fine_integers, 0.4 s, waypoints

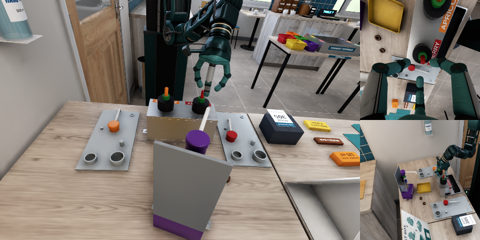R 378 107 219, 0 0 -100, -92 38 0, 48, tips 0 -32 153, 28 16 152, -27 16 152. Base. Camera 898 -80 505, -77 15 -62, 12 99 10
37784,10701,21920,-17462,26075,10,4786,0,-3234,15251,2846,1643,15200,-2727,1574,15242,0,0,0

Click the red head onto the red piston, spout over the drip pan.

39749,18520,19920,-19745,24422,-31,5389,0,-3515,15245,3118,1823,15196,-3014,1805,15240,28,0,-4
